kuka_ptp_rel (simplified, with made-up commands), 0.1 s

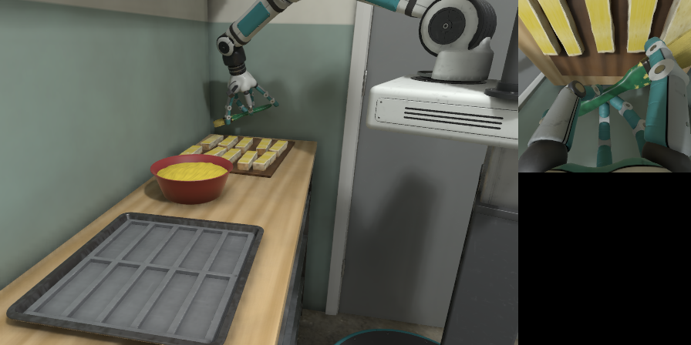R joints 13 62 60 -26 60 43, 721 -248 948, -7 -37 -93, 74 -64 20, 18, tips 0 -17 147, 89 -29 145, 10 13 147, -10 14 147, -96 -31 142. Torso joints 764. Base. Camera -24 903 1205, 49 -80 -34, -85 -52 2

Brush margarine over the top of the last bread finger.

PTP_REL {A1 -1.06, A2 0.02, A3 -0.09, A4 -2.13, A5 0.14, A6 -1.07}
GRIP(3.3)
